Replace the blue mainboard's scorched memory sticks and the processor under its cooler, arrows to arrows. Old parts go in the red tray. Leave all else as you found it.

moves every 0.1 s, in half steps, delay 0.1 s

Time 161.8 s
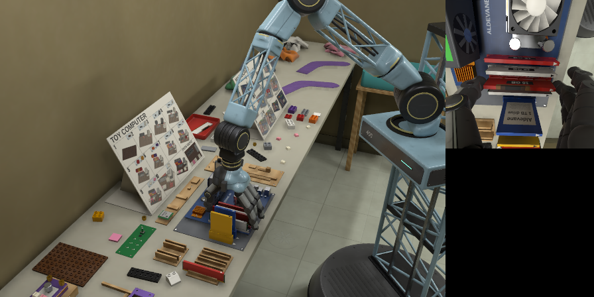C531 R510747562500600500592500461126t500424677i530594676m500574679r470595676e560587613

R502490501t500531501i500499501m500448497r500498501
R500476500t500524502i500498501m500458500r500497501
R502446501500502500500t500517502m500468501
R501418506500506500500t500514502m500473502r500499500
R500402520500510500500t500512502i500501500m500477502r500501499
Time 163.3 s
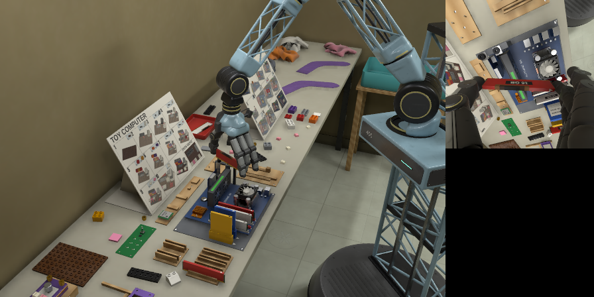C531 R509720608498600499563500423129t500422676i530594677m500573678r470594676e585567636

R497506610500528503500
R497506610500528503500
R496508612499530502500
R497508610500530500500
R497508610502528501500
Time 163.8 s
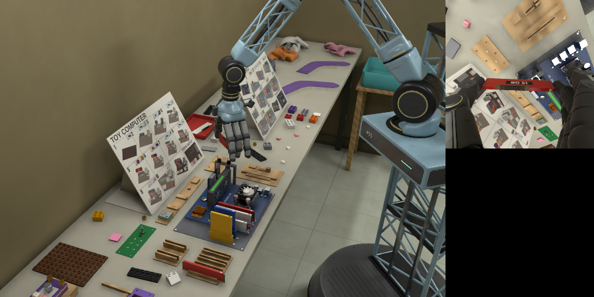C531 R508722638497600499540500408129t500422676i530594677m500574678r470594676e589569648

R495508609502528501500
R497508610500530503500
R497506610500530503500
R497506610502528501500
R494508608500528500500
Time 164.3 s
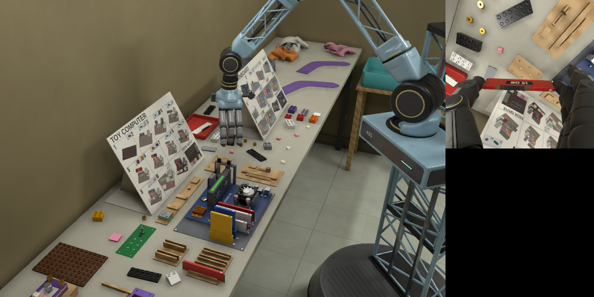C531 R507724668496600500513500401129t500422676i530594677m500574678r470594676e591574659

R490510610499530502500
R476514605500530503500
R461518598502530504500
R442522587502528504500
R428526579502526504500
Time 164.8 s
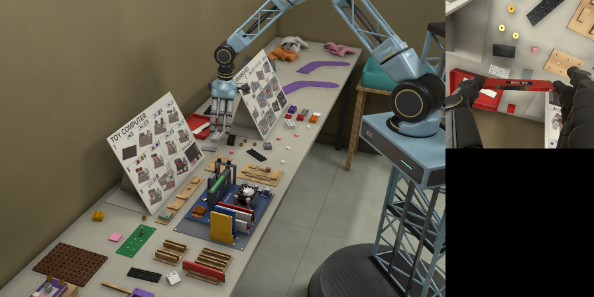C531 R500728697494600500485500401129t500422676i530594677m500574678r470594676e587585670

R420528570504524505500
R416530565504522508500
R431530575506518509500
R449530584504514511500
R472526587504510511500
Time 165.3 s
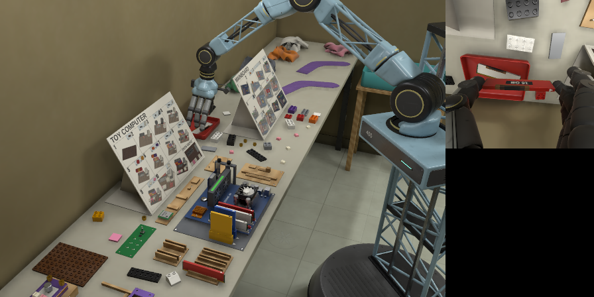C531 R482735715490599503467500406129t500422676i530594677m500574678r470594676e577602674

R493522580504504511500
R501524548504502508500
R501528516
R498520499
hold
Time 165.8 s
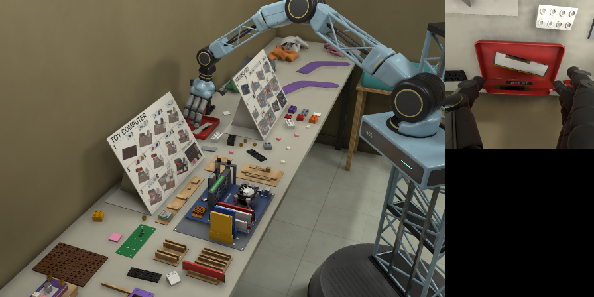C531 R478743731484599506462500408129t500422676i530594677m500574678r470594676e576613682

hold
hold
hold
hold
R500514497500514500500
R500528497500528500500
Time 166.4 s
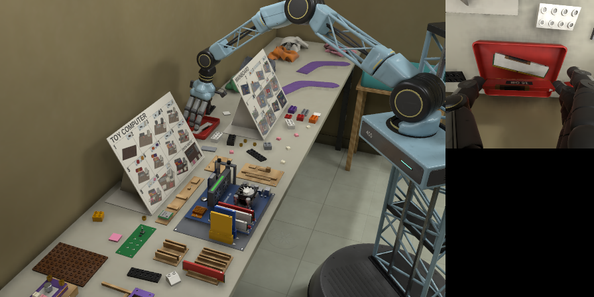C531 R479743731484598507461500408129t500422676i530594677m500574678r470594676e575613681

R498536496500532500500
R501530498500528500500
R501518498502518501500
R498504499
R500498500500500500500
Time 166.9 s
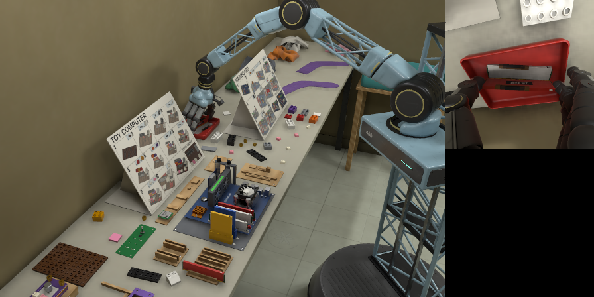C531 R478751731485598510441499419129t500422676i530594677m500574678r470594676e571616678

hold
Rt500506501m500491501
Rt500502501m500497501
Rt500499500m500501500
hold
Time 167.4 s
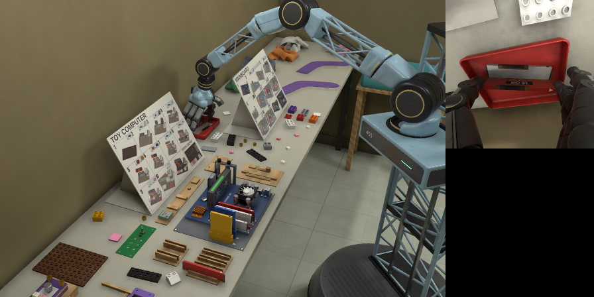C531 R478750731485598510441499419131t500421676i530594677m500575678r470594676e571616678

Rt500499500
Rt500499500m500501500
R500496500t500497500m500503500
R500492500
R501488498
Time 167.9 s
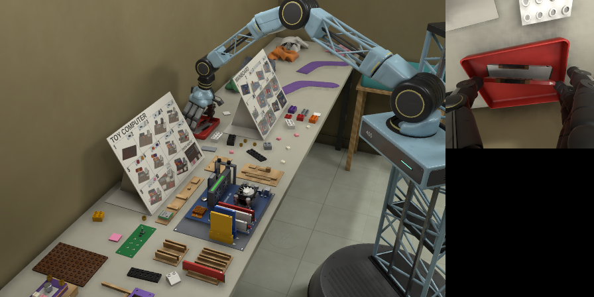C531 R478750731485598510441499419135t500419676i530594677m500577678r470594676e571615678

R501480498
R500470500i500509496m500502500r500509496
R500466500t500499500i500517491m500504500r500519490
R500466500i500518489r500519489
R500470500i500515490r500515490
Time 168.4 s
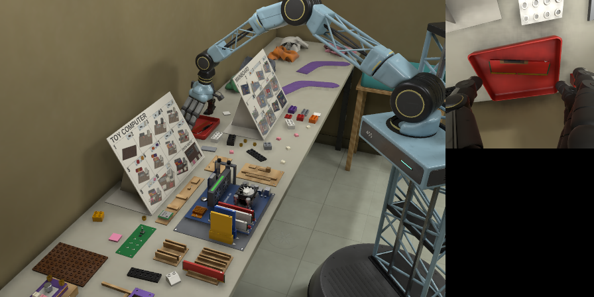C531 R478742731485598510441499419142t500416676i530609669m500582678r470611668e573610677

R502472497i500514489r500512491
R511456478498500496500i500511492r500509492
R523434457496498495500i500507494r500506495
R533422440495492494500r500503497
R541426433496482492500r500505496
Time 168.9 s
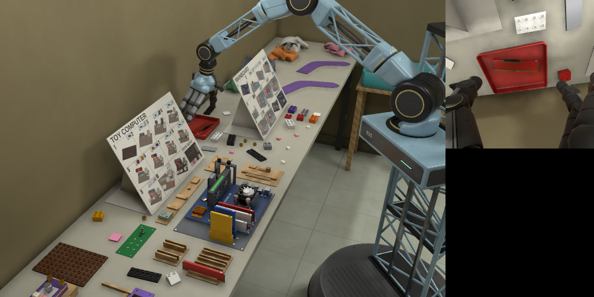C531 R482730724487599508442499419143t500416676i530623658m500582678r470621660e576602674

R542440434496468492500t500499500i500501499
R544456435496456492500r500502498e544450498
R541474446496448492500
R536488452498446493500
R531496446498446496500
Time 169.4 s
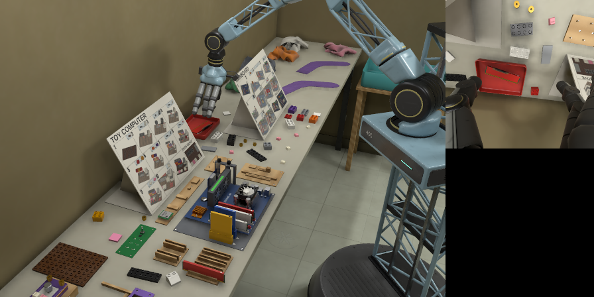C531 R493718708492600503475501403144t500415676i530624657m500582678r470625657e587586670

R530496437498448496500
R525498421498452496500
R518500403498456496500
R511498393500466497500
R504498388500476497500
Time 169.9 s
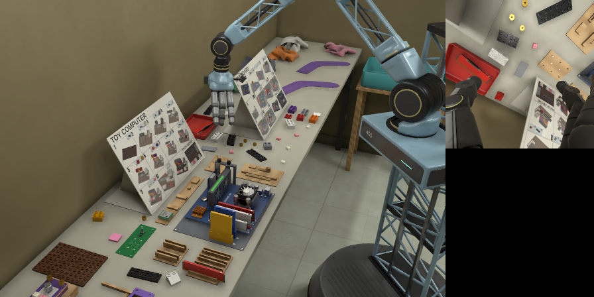C531 R500718684494600499523501403144t500415676i530624657m500582678r470625657e593577666

R498500386500480497500
R497502388500482497500
R497500388500484497500
R498498386500484500500
R497500388500484500500
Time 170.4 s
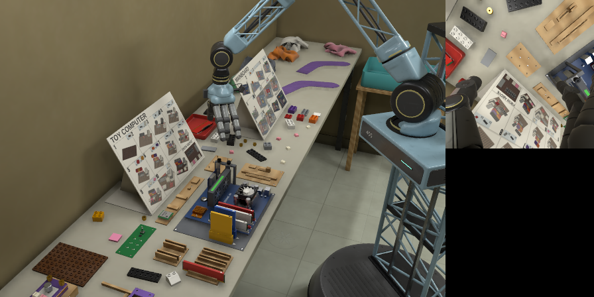C531 R499718653496600499539501408144t500415676i530624657m500582678r470625657e589572653

R499500389498482499500
R497500388500482497500
R497500388501484498500
R498500386500484500500
R500500387498482499500
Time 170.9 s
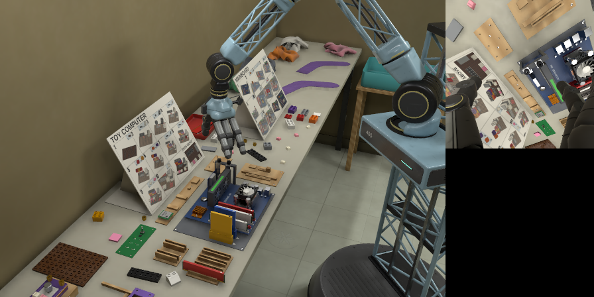C531 R498718622497600499553501415144t500415676i530624657m500582678r470625657e584570640

R497500388498482499500
R497500388500484500500
R497500388500484500500
R497500388501482498500
R497500388501482498500
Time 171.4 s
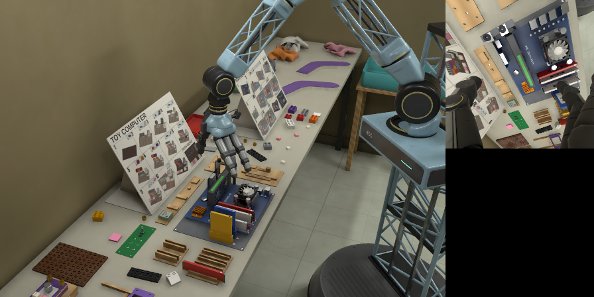C531 R498718595498600499565501424144t500415676i530624657m500582678r470625657e579571630

R497502388498482499500
R497500388498482499500
R498500390500484500500e474518455
R498500386500484500500
R498500386500482500500
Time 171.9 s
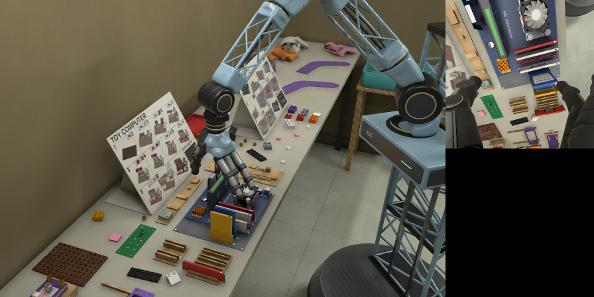C531 R497718561499600499578500437144t500415676i530624657m500582678r470625657e570576614

R497500388500482500500
R497502388500482500500
R496506389500484500500
R493514390500484500500
R490530394500484500500
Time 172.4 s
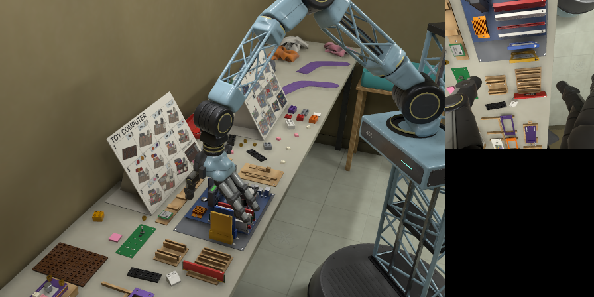C531 R496720530500600500587500450144t500415676i530624657m500582678r470625657e562584598

R488546400500486500500
R482562411499488502500
R477572420499490502500
R478574433499492502500
R480568447499494502500
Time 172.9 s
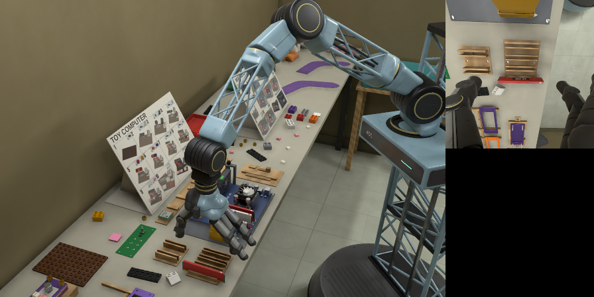C531 R491734509501600500591500460144t500415676i530624657m500582678r470625657e554598584

R489550472
R496530492
R499512502
hold
hold
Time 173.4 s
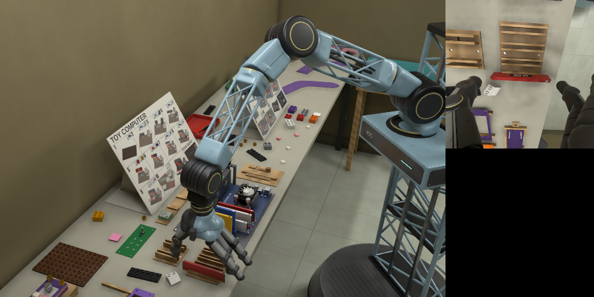C531 R489744503500600500592500461144t500415676i530624657m500582678r470625657e549609577

hold
hold
hold
R503516500497500500500
R503532500494500501500
R503540500
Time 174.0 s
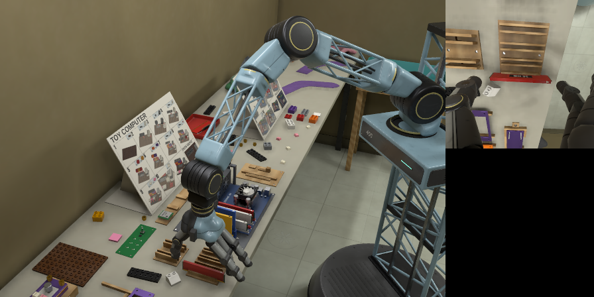C531 R489747503499600498592500461144t500415676i530624657m500582678r470625657e549610577

R503534500496500502500
R503518500
R502506501
hold
hold
R500498500t500504500m500497500
